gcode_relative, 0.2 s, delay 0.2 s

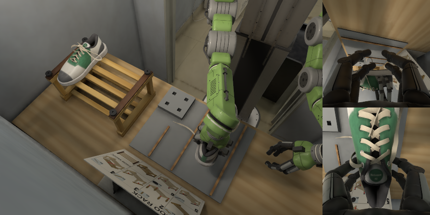R 549 7 200, -12 -1 -99, 0 100 -1, 71, tips 19 -47 147, 18 40 146, -18 41 146, -18 -44 146. L 479 224 175, 10 -56 -82, 98 18 0, 23, tips 18 19 146, 18 -19 146, -18 -8 147, -18 31 147. Base. Camera 890 28 1024, -41 -28 -87, -50 86 -4

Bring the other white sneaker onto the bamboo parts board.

T1 G91 G1 X-0.4 Y0.0 Z0.2 A0.0 B0.0 C0.0 S56.0
T2 G91 G1 X-0.4 Y0.0 Z0.2 A0.0 B0.0 C0.0 S22.7
M100 (base) 2.4 6.4 -0.8
